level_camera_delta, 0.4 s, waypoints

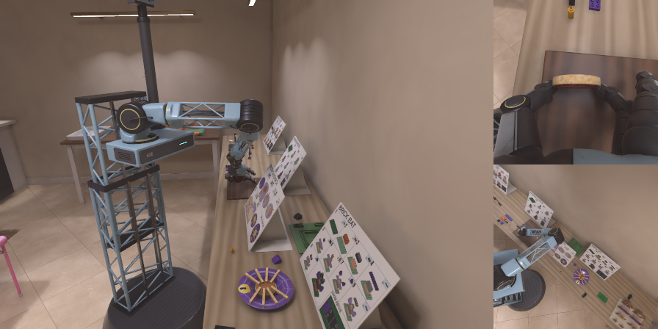R -73 748 1767, 1 79 61, 100 -5 6, 64, tips 0 -45 176, 30 111 168, 0 43 178, -30 111 168. Base. Camera 792, -1 34 94, 100 2 0

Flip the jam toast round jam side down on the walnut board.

R500500500500500500502t500499500i500500500m500501500r500500499 B500500501
